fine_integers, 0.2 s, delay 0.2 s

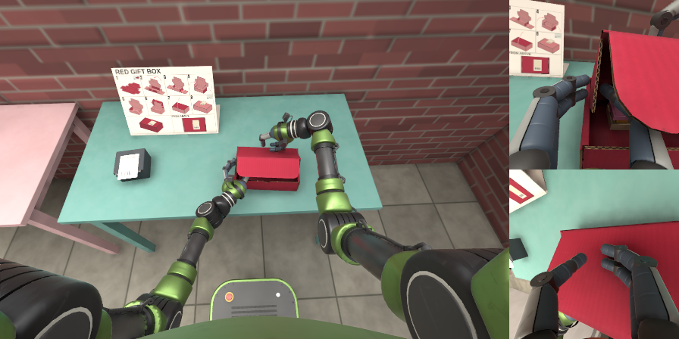R 646 -78 151, 21 40 -89, -6 -90 -42, 20, tips 0 -19 145, 12 18 147, -12 17 146. L 589 45 115, 99 -11 -7, -11 -99 0, 15, tips 0 17 145, 12 -15 146, -12 -16 146. Base. Camera 101 -3 906, 50 -2 -86, -4 -100 0
64633,-7797,15132,-26983,1516,-2705,1979,0,-1935,14516,1151,1812,14697,-1152,1696,14608,58939,4515,11509,22332,-1193,20914,1478,0,1676,14467,1152,-1454,14586,-1151,-1570,14608,0,0,0

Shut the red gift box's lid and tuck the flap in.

64535,-7815,15047,-26990,1544,-2576,2120,0,-1941,14512,1152,1779,14687,-1151,1996,14708,58154,4628,11470,22496,-1237,20690,1986,0,1876,14567,1151,-1754,14686,-1152,-1777,14615,-6,-5,-1
